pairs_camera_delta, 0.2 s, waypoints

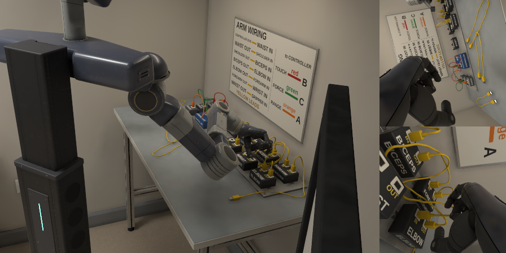R 272 113 1494, 33 93 -16, 91 -27 32, 23, tips 16 20 106, 16 74 108, 7 43 74, -10 40 67, -21 40 58. L -352 -183 1708, 37 17 91, -89 -22 40, 24, tips 17 -20 106, 17 -74 107, 6 -44 74, -10 -40 66, -21 -39 60. Base. Camera 1637, 3 -90 -43

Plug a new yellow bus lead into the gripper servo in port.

R: position x=-17 y=-29 z=-23 rotation rx=+1.4 ry=-10.5 rz=-1.0 grip=+1 thumb thumb_x=+0 thumb_y=+0 thumb_z=+0 index index_x=+0 index_y=+0 index_z=+0 middle middle_x=+0 middle_y=+0 middle_z=-1 ring ring_x=+0 ring_y=+0 ring_z=-1 little little_x=+0 little_y=+0 little_z=+0 | L: position x=+0 y=+0 z=+0 grip=+1 thumb thumb_x=+0 thumb_y=+0 thumb_z=+0 index index_x=+0 index_y=+0 index_z=+0 middle middle_x=+0 middle_y=+0 middle_z=+0 ring ring_x=+0 ring_y=+0 ring_z=+0 little little_x=+0 little_y=+0 little_z=+0
